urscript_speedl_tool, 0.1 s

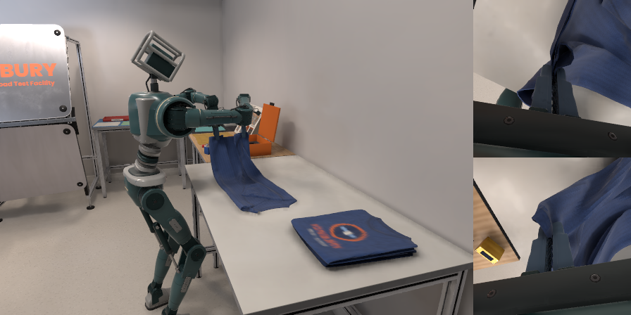R 37 373 1731, -2 100 4, 20 5 -98, 4. L -114 374 1672, 11 99 10, 55 2 -83, 4. Base. Camera 581, 0 28 96, 100 1 0

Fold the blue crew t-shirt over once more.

speedl(in_tool([0.012, 0.089, -0.093, 0.00, 0.00, 0.00]), a=5) # right
rq_move(255) # right
speedl(in_tool([-0.005, 0.090, -0.090, 0.03, 0.00, -0.07]), a=5) # left
rq_move(255) # left
set_base([0.000, 0.000, 0.00])
